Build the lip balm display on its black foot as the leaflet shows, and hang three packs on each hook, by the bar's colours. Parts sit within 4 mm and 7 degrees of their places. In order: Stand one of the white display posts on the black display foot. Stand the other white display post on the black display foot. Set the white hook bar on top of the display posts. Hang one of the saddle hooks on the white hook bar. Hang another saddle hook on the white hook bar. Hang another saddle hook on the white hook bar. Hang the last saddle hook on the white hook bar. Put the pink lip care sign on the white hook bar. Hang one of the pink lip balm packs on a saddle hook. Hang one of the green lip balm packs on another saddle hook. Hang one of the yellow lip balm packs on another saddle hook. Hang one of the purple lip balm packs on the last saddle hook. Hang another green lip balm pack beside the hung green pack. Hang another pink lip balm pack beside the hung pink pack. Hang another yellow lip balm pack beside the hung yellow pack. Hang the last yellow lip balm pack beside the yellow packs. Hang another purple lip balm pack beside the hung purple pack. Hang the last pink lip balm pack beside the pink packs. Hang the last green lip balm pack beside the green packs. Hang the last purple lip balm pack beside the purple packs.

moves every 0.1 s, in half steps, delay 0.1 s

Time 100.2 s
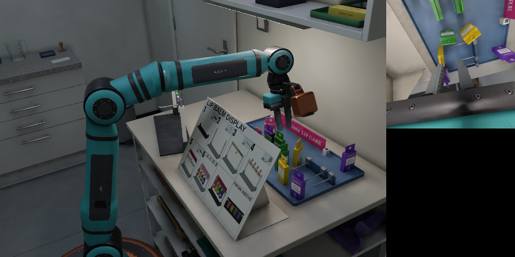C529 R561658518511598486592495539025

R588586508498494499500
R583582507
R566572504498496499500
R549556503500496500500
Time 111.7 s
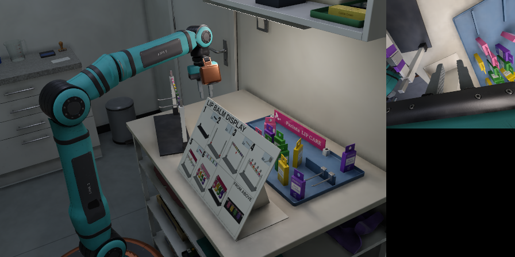C529 R498648573507599485597497522025

R611518411501496494500
R612522412499496494500
R612526414500494494500
R610528414499494496500
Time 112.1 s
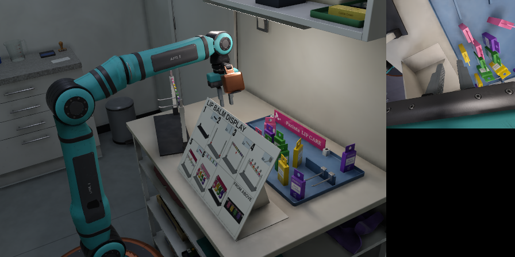C529 R516651559509599486597494524025

R609528415499492496500
R610530416499492498500
R611532417498492499500
R610536418498492499500
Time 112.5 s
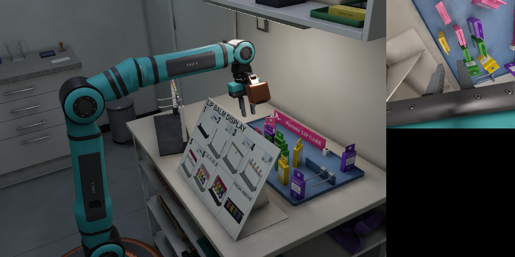C529 R535656545512598487596493529025

R610538417498490499500
R609540418498490499500
R608540419497490501500
R608540420497490501500
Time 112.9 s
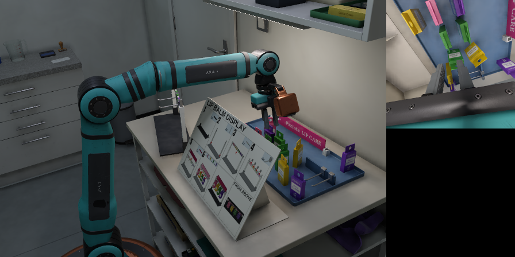C529 R554663531512598487594494534025

R606540422497490501500
R604538422498490499500
R600538424498492499500
R596540428497492501500
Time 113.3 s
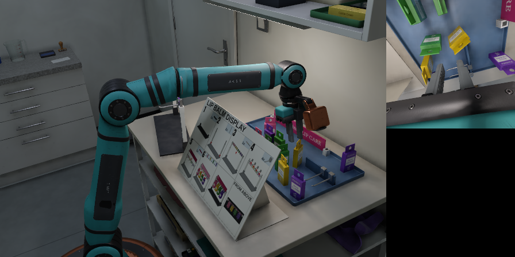C529 R572670518511598487592495539025

R588542434497492501500
R572542447
R552540460498494499500
R527524480
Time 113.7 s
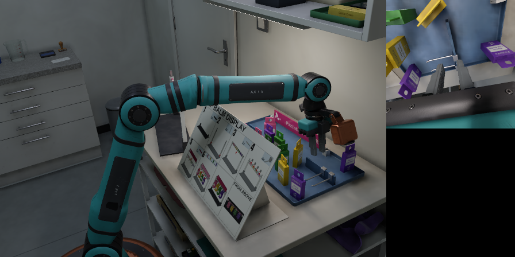C529 R588677506510598486590497544025

R511512492
hold
R498498499
hold
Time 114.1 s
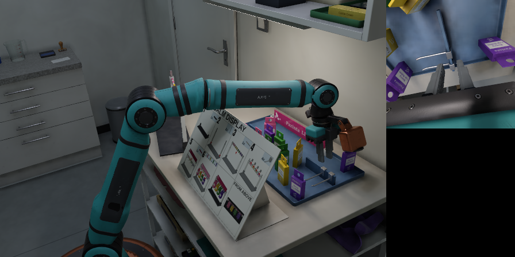C529 R591681504511598486589497545025

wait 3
R496496503
R496496504
hold
hold
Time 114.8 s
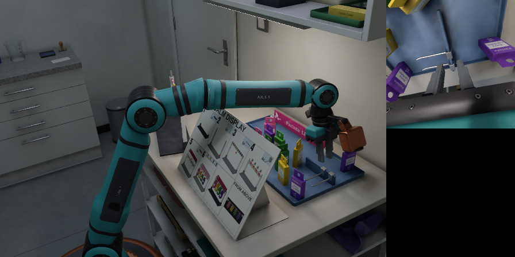C529 R591681504511598486589496545025

hold
R497508501
R497522501
R497540501
R497548501
